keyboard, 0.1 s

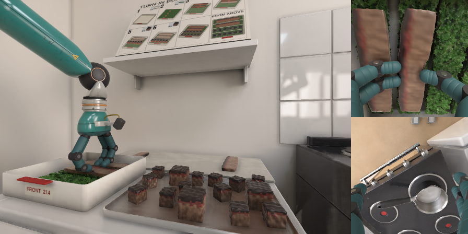R 351 -162 -34, 0 100 0, -69 0 72, 126, tips 0 -75 146, 12 74 147, -12 74 147. L -204 133 440, 1 100 0, -32 0 -95, 24, tips 0 22 131, 12 -19 131, -12 -19 131. Base. Head 46 0. Camera 1007, 0 0 100, 100 0 0

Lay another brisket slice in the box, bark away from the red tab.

L> z21 thumb 0 2 0 index 0 -1 0 middle 0 -2 0
